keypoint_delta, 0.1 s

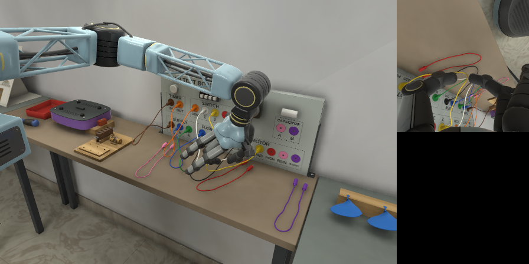R 90 491 761, -18 95 26, -94 -8 -34, 23, tips 0 -24 158, 30 125 157, 0 22 161, -30 124 157. Camera 601, 1 45 89, 100 -2 0

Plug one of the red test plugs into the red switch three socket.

R471513507500504487497503471t500499500i500500500m500501500r500500500
